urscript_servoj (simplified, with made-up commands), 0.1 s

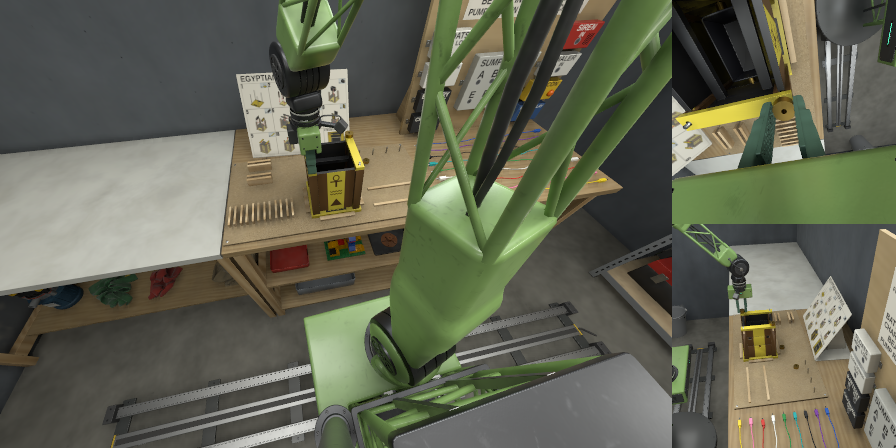R joints -16 6 133 0 42 108, 495 122 194, 0 0 -100, -100 4 0, 24. Torso joints 546. Camera 11 177 599, 57 -15 -81, -25 -97 0
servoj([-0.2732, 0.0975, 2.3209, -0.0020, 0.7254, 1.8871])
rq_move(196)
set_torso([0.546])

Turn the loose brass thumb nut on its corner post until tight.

servoj([-0.2727, 0.0976, 2.3208, -0.0006, 0.7258, 2.2345])
rq_move(220)
